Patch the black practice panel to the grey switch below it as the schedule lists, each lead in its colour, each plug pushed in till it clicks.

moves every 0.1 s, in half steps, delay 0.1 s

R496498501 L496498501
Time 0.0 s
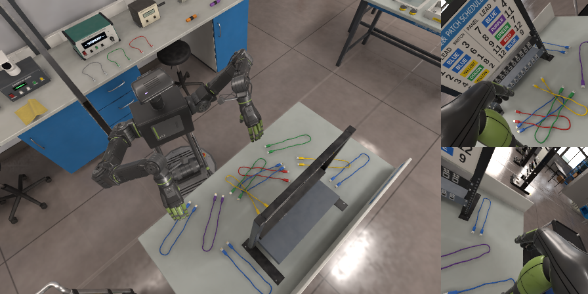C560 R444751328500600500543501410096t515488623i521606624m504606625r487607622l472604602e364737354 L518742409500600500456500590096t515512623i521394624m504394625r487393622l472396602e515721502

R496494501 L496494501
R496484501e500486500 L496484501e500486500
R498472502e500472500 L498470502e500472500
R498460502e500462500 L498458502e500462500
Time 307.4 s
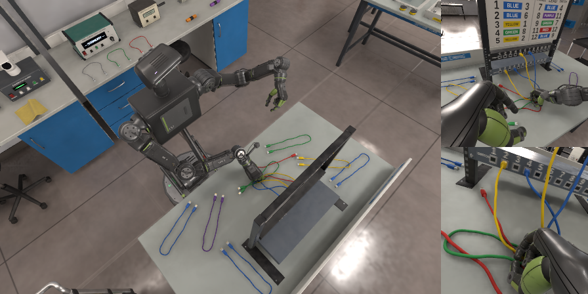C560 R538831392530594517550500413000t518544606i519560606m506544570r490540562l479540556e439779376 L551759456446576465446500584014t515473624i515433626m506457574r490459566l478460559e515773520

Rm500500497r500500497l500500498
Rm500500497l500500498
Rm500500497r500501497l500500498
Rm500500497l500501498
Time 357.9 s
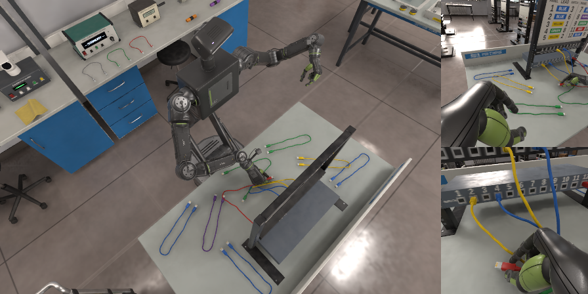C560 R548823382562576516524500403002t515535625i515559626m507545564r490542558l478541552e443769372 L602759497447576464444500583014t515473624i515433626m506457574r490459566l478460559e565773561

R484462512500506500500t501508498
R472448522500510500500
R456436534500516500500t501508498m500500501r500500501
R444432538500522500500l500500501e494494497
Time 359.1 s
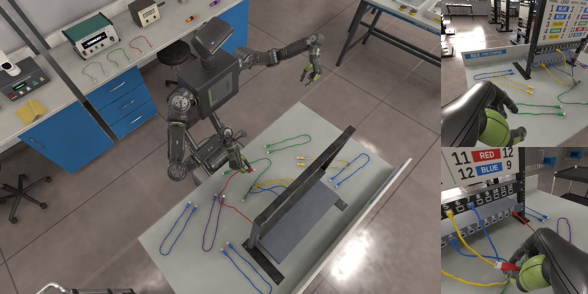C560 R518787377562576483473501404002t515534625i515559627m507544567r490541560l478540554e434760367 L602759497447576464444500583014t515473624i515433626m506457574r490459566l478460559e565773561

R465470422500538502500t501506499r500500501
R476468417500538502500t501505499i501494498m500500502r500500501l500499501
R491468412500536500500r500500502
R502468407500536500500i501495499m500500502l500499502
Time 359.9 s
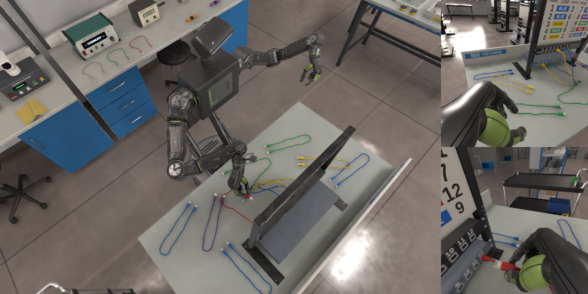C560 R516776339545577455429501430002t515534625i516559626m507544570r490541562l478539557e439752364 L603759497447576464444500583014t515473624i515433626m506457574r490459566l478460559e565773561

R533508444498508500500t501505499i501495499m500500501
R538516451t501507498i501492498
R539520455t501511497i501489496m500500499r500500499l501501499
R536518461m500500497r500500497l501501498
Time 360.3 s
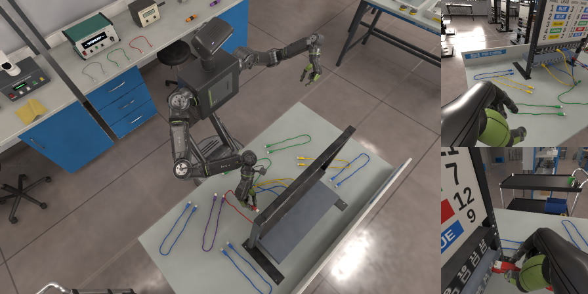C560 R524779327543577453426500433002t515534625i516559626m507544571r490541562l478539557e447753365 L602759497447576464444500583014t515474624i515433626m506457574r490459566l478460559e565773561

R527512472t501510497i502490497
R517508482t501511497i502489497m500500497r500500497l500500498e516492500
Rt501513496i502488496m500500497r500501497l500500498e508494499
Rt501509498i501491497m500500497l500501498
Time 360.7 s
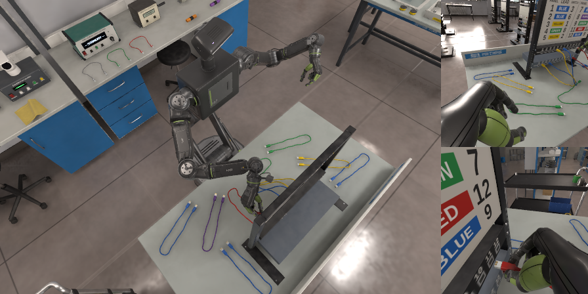C560 R528781323544577453426500432002t515534625i516558626m507544567r490541559l479540554e451752365 L603759497447576464444500583014t515473624i515433626m506457574r490459566l478460559e565773561

Rt501507498i501493498m500500499r500501499
Rm500500501r500500501l500500501
hold
Rt500507498m500500502r500499502
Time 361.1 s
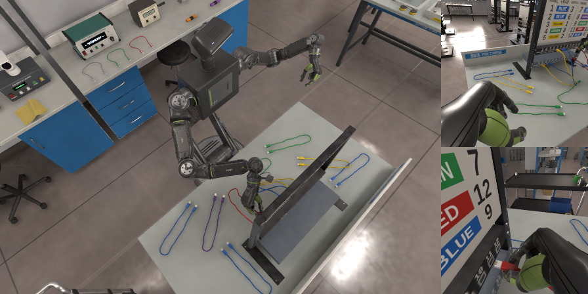C560 R528781323544576453426500432002t515534625i516559626m507544566r490542559l478541554e450753365 L602759497447576464444500583014t515473624i515433626m506457574r490459566l478460559e565773561

R498500500
hold
hold
hold
hold
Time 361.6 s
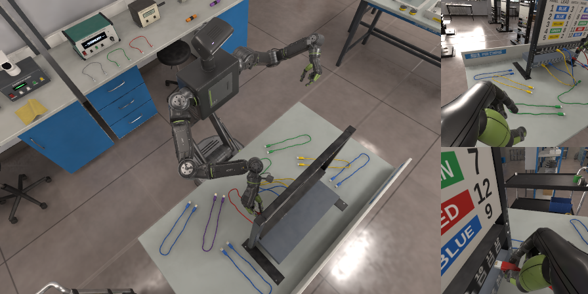C560 R528781323544576453426500432002t515534625i516559626m507544568r490541560l478540554e451753365 L602759497447576464444500583014t515473624i515433626m506457574r490459566l478460559e565773561

R499494496509504505500t501511497i502488496
R503492492515508510500t501513496i502486495m500500498r500501498l501501499
R505492493511506508500m500500497l500501498
R503494494506502503500r500501497
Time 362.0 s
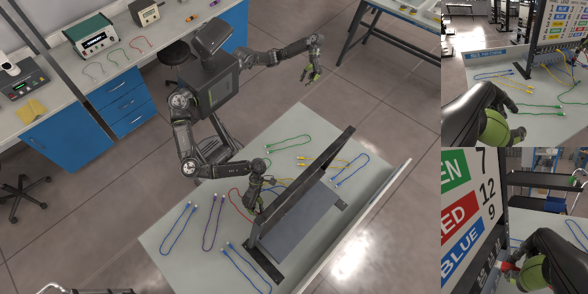C560 R529780322538582457424501435002t515534625i516558626m507544566r490542559l479541553e455751366 L603759497447576464444500583014t515473624i515433626m506457574r490459566l478460559e565773561

R499496496m500500497l500501498
hold
hold
hold
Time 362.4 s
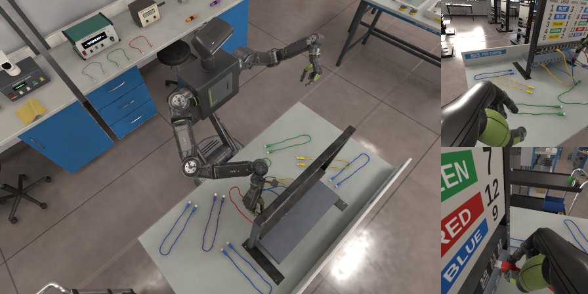C560 R529780321538582458424502435002t515534625i516558626m507544563r490542557l478542551e455751366 L602759497447576464444500583014t515473624i515433626m506457574r490459566l478460559e565773561

R498500500t501514496m500501499r499501499
R498502498
R499500496
R501498494
R503498494
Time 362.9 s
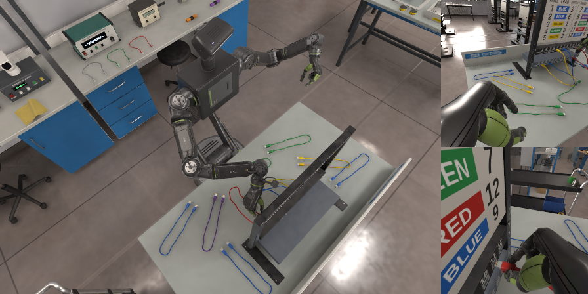C560 R530781320538582458424502435002t515535625i516558626m507545563r489543556l478542551e456751366 L602759497447576464444500583014t515473624i515433626m506457574r490459566l478460559e565773561

R503498494t502515495i502486495
R501498494500500500500t503517494i503484494
Rt504519493i503482493
R501500496t505521493i504479492
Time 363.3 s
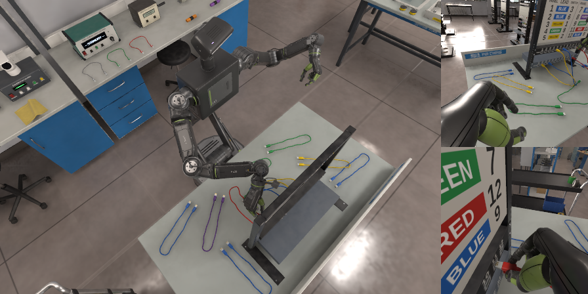C560 R530780320538582458424501435002t513535625i516558626m507545563r489543556l478542551e456751366 L602759498447576464444501583014t515473624i515433626m506457574r490459566l478460559e565773561

Rt505523492i504477491
Rt505525490i504475489
Ri502474488
Rt506523491
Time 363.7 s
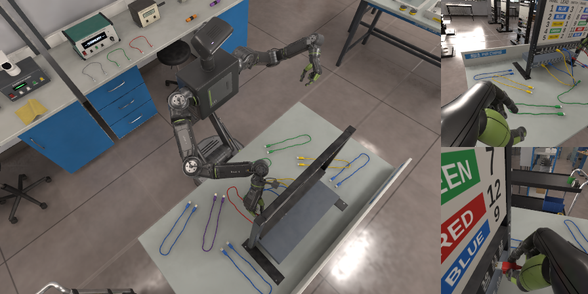C560 R529780320537582458424501435000t513537624i518559626m507545562r489543556l478542551e456751366 L602759497447576464444501583014t515473624i515433626m506457574r490459566l478460559e565773561

Rt507523491i503475489
R498498502
R495498503
R498498502
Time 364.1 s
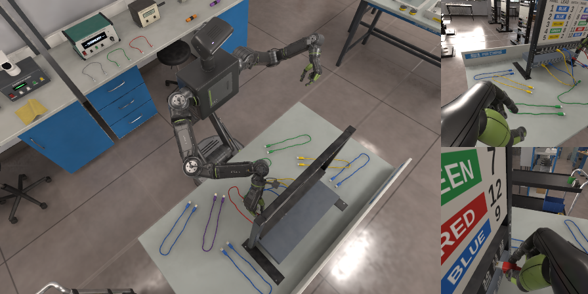C560 R530780320538582458424501435001t514536625i517559626m507545562r489543556l478542551e456751366 L602759497447576464444500583014t515473624i515433626m506457574r490459566l478460559e565773561

R498494500
hold
R500494500
R502498498t505521492i503478491
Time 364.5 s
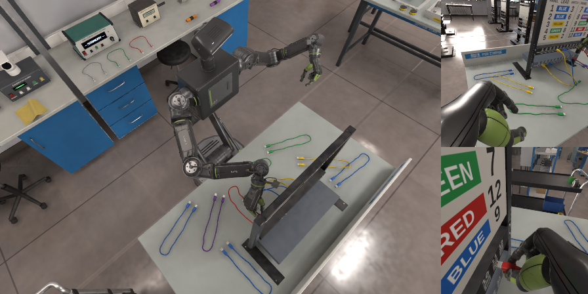C560 R530780320538582458424501435001t515536625i517559626m507545562r489543556l478542551e456750366 L602759497447576464444500583014t515473624i515433626m506457574r490459566l478460559e565773561

R503500496t505519493i502480492
R501500496t505521492i503478491
Rt505524491i504476490
Rt505525490
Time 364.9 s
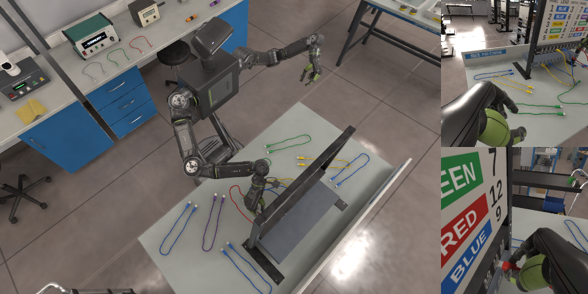C560 R530780320538582458424501435001t515536625i517559626m507545562r489543556l478542551e457750366 L602759498447576464444501583014t515473624i515433626m506457574r490459566l478460559e565773561

Ri502475489
Ri501474488
hold
Rt507524491i502475489
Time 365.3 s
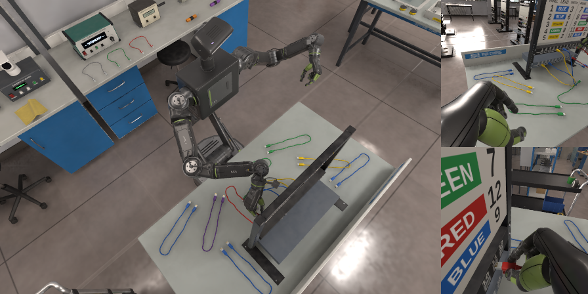C560 R530780320537583458424501435001t514536624i518559626m507545562r489543556l478542551e457750366 L602759497447576464444500583014t515473624i515433626m506457574r490459566l478460559e565773561

hold
hold
hold
hold
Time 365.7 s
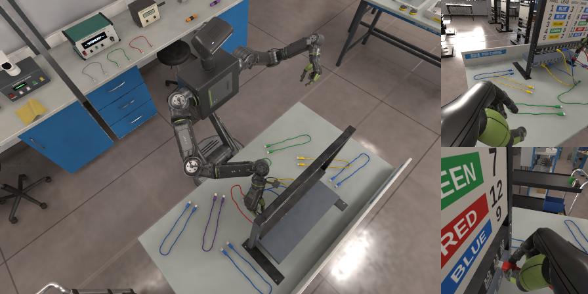C560 R530780320538582458424501435001t515536625i516558626m507545562r489543556l478542551e457750366 L602759497447576464444500583014t515473624i515433626m506457574r490459566l478460559e565773561

hold
R496502497
R494502499
R494502499
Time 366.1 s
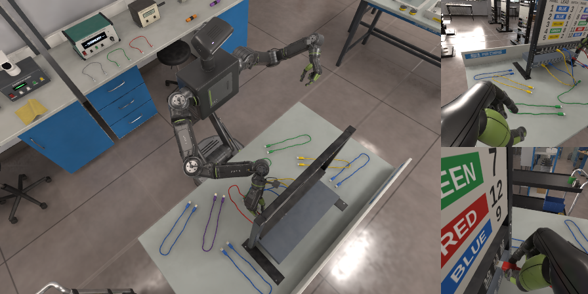C560 R530780320538582458424501435001t515536625i516558626m507545562r489543556l478542551e456751366 L602759497447576464444500583014t515473624i515433626m506457574r490459566l478460559e565773561

R494502499
R494502497
R494502497
R494502497t505523491i504478491
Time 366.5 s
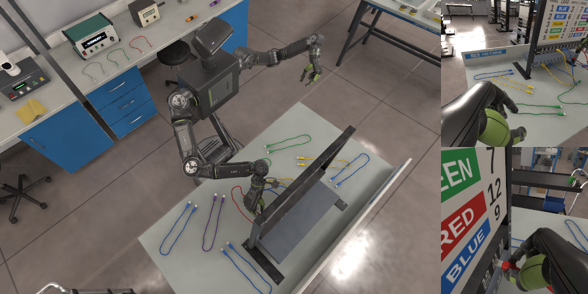C560 R530781320538582458424501435001t516536625i516558626m507545562r489543556l478542551e456751366 L602759497447576464444500583014t515473624i515433626m506457574r490459566l478460559e565773561

R496502497t505525490i505476490
R500500498t504523491i504477491
R503498496t505525490i505475490
Ri505475489
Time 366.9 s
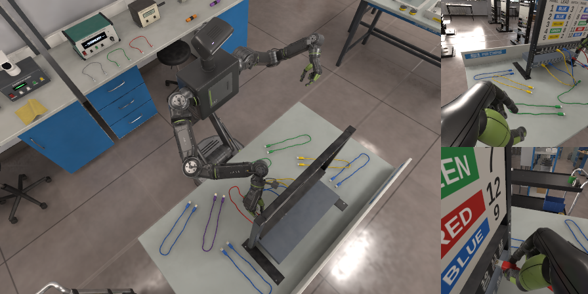C560 R530781320538582458424501435001t515536625i516559626m507545562r489543556l478542551e456751366 L602759497447576464444500583014t515473624i515433626m506457574r490459566l478460559e565773561

hold
hold
hold
hold
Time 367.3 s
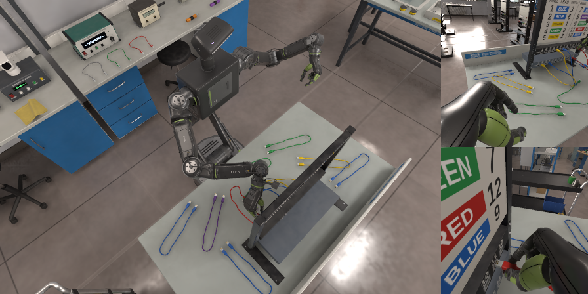C560 R530781320537582458424501435001t515536625i516559626m507545562r489543556l478542551e456751366 L602759497447576464444500583014t515473624i515433626m506457574r490459566l478460559e565773561

hold
R498498500
R498498502
R495498503
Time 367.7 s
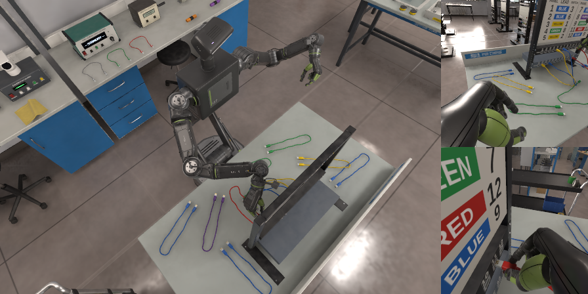C560 R530781320538582458424501435001t516536625i516559626m507545562r489543556l478542551e456751366 L602759497447576464444500583014t515473624i515433626m506457574r490459566l478460559e565773561

R493498505
Rt503521492i504479491
Rt501515495i503485495
R496498501t499512496i502487496
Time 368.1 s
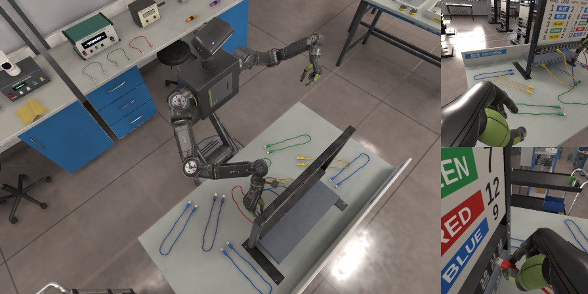C560 R529781321538582458424501435001t518535625i516558626m507545562r489543556l478542551e455751366 L603759497447576464444500583014t515473624i515433626m506457574r490459566l478460559e565773561

hold
hold
hold
hold
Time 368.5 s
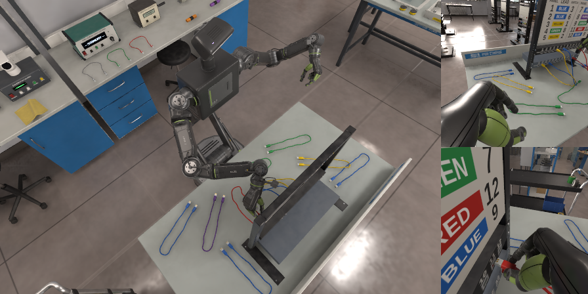C560 R529781321538582458424501435002t517535625i515559627m507545562r489543556l478542551e455751366 L602759497447576464444500583014t515473624i515433626m506457574r490459566l478460559e565773561

hold
hold
hold
hold
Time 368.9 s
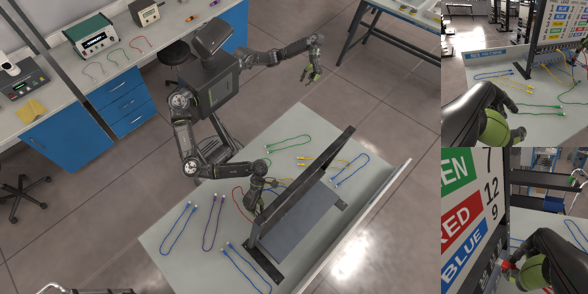C560 R529781321538582458424501435002t517535625i515559627m507545562r489543556l478542551e455751366 L602759497447576464444500583014t515474624i515433626m506457574r490459566l478460559e565773561

hold
hold
R500496502497492504500t499512496
R501496504493486507500
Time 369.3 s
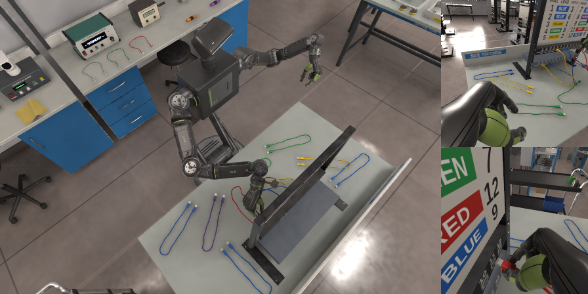C560 R529781321538582458424501435002t517535625i515559627m507545562r489543556l478542551e455751366 L602759497447576464444500583014t515473624i515433626m506457574r490459566l478460559e565773561

R499496504493488507500
R499496504497492504500
hold
hold
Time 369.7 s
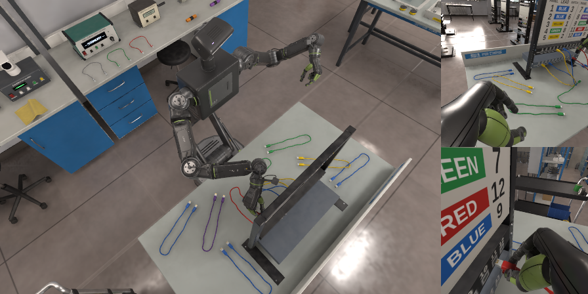C560 R530780322538583458430496429002t515535625i515559627m507545562r489543556l478542551e454751365 L602759497447576464444500583014t515474624i515433626m506457574r490459566l478460559e565773561

hold
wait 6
R496498497
R495498493
hold
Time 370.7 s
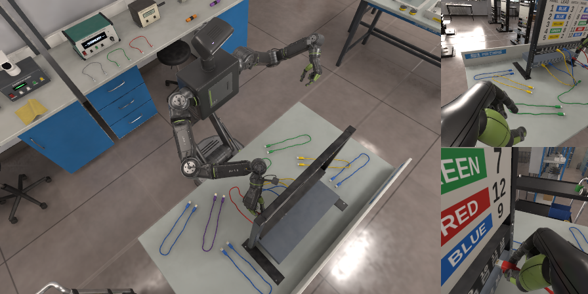C560 R530780321538583458430496429002t515535625i515559627m507545562r489543556l478542551e454751365 L602759497447576464444500583014t515473624i515433626m506457574r490459566l478460559e565773561

hold
hold
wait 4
Rt499512496i502485495
hold
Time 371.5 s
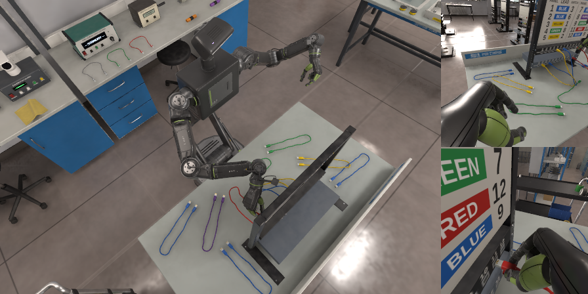C560 R530780321538583458430496429002t515535625i515559627m507545562r489543556l478542551e454751365 L602759497447576464444500583014t515473624i515433626m506457574r490459566l478460559e565773561

hold
R498498498
R501498496
R503498494
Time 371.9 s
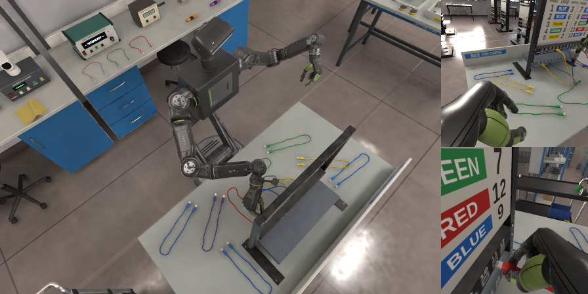C560 R530780320538583458430496429002t513535625i516559626m507545562r489543556l478542551e454751365 L602759497447576464444500583014t515473624i515433626m506457574r490459566l478460559e565773561

R503498494
Rt504514496
Rt505516495i503483493
Rt505518494i503480492
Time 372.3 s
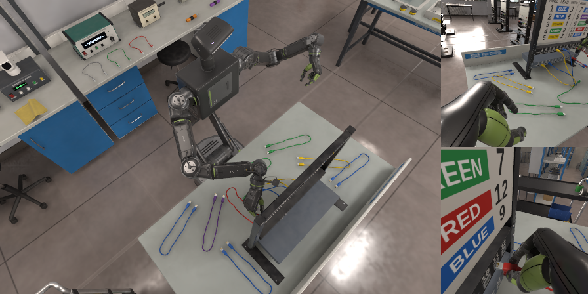C560 R530780320537583458430496429002t512535624i516559626m507545562r489543556l478542551e455751366 L602759497447576464444501583014t515473624i515433626m506457574r490459566l478460559e565773561

Rt505520493i504479491
Rt506523492i504477491
Rt507525490i505475489
hold
